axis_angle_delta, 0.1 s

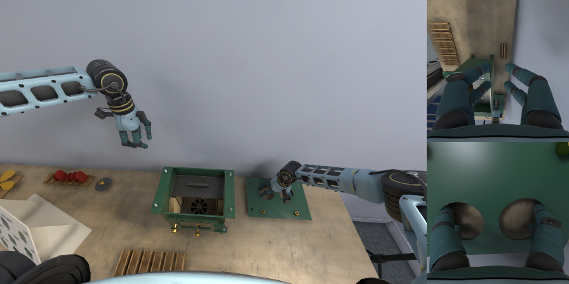R 447 -281 31, 1 1 -100, -1 100 1, 112, tips 17 -80 125, 19 67 131, -19 67 131, -19 -76 126. L 457 269 387, -1 0 -100, 100 0 -1, 22, tips 18 19 131, 19 -19 131, -19 -19 131, -19 19 131. Base. Camera 134 3 785, 64 4 -77, 6 -100 0

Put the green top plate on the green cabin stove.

right position: 0.0 0.2 5.0; rotation: -0.54 0.84 -0.01 0.6; thumb: 0.2 -1.5 -1.2; index: 0.0 1.7 -0.9; middle: 0.0 1.6 -0.9; ring: 0.0 -1.4 -1.0
left position: -0.1 0.1 0.0; rotation: -0.64 -0.77 -0.03 0.1; gripper: 2.2; thumb: 0.0 0.0 0.0; index: 0.0 0.0 0.0; middle: 0.0 0.0 0.0; ring: 0.0 0.0 0.0
base: 0.0 0.0 0.0
